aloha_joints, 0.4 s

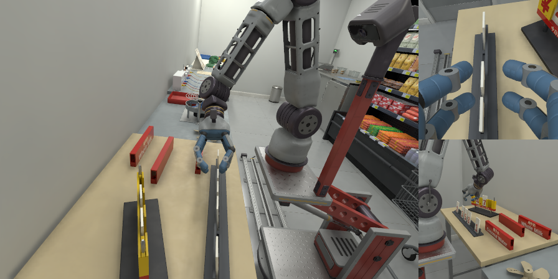R joints -15 14 139 77 52 -46, 600 282 169, -7 77 -63, 99 -1 -12, 29, tips 18 -22 147, 18 22 147, -18 22 147, -18 -22 147. Torso joints 412. Camera 644 769 499, -4 -89 -45, -99 -2 12
[-0.255, 0.243, 2.427, 1.351, 0.905, -0.807, 0.23, 0.018, -0.022, 0.147, 0.018, 0.022, 0.147, -0.018, 0.022, 0.147, -0.018, -0.022, 0.147, 0.412]

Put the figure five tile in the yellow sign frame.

[-0.248, 0.277, 2.486, 1.412, 0.877, -0.902, 0.23, 0.018, -0.022, 0.147, 0.018, 0.022, 0.147, -0.018, 0.022, 0.147, -0.018, -0.022, 0.146, 0.412]
